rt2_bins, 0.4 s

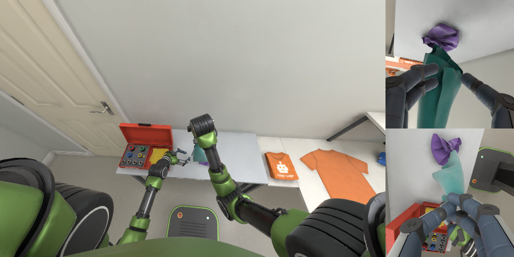R 472 17 341, 0 0 -100, -95 -30 0, 0, tips 0 1 144, 12 5 148, -12 -3 144. L 451 80 165, 42 -69 -59, 86 52 0, 32, tips 0 25 146, 12 -24 147, -12 -24 147. Base. Camera 105 7 951, 59 5 -81, 8 -100 0

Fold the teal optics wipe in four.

0 128 128 128 128 128 128 255 128 128 128 128 128 128 128 128 128 129 126 127 128 128 128 191 128 128 128 128 128 128 128 128 128 128 128 128
